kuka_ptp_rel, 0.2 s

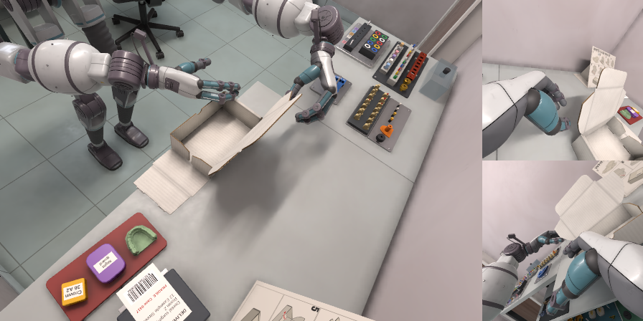R joints 11 14 -22 116 35 -20 56, 593 49 927, 31 93 -17, 95 -30 10, 119, tips 22 -12 152, 30 128 154, 8 128 155. L joints 54 20 -19 75 77 -64 12, 829 72 958, -20 -78 -59, -97 26 -1, 30, tips 22 -33 153, 30 -83 154, 6 -84 154. Torso joints 517. Base. Camera 926 -480 1498, -18 50 -85, 80 58 18

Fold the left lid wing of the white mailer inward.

R: PTP_REL {A1 -0.04, A2 -0.08, A3 0.00, A4 0.05, A5 -0.10, A6 -0.06, A7 -0.03}
R: GRIP(104.4)
L: PTP_REL {A1 -1.47, A2 -0.17, A3 -0.31, A4 3.31, A5 -1.68, A6 1.14, A7 2.35}
